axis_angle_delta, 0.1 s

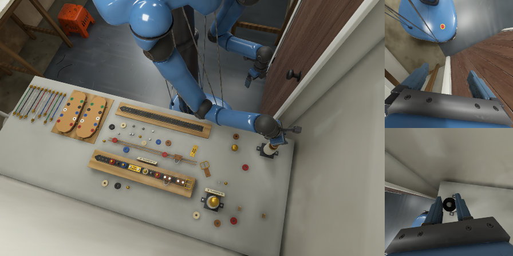R 589 44 1029, 32 48 -82, 83 -56 0, 32. L 236 238 876, 0 0 -100, 0 100 0, 94. Base. Camera 607 -420 1953, -30 18 -94, 59 80 -4

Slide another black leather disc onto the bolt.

right position: -0.1 0.0 -3.8; rotation: 0.59 -0.45 -0.67 0.1; gripper: 2.3
base: 0.0 0.0 0.0
